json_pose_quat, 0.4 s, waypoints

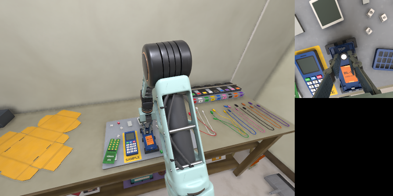R 487 -12 50, 0 0 -100, -3 -100 0, 23. Base. Camera 5 113 660, 79 -21 -57, -25 -97 0
{"arm": {"position": [0.487, -0.012, 0.050], "rotation": [0.000, -1.000, 0.015, -0.001], "gripper": 0.023}, "base": [0.000, 0.000, 0.000]}

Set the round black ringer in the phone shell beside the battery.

{"arm": {"position": [0.487, -0.012, 0.054], "gripper": 0.038}}
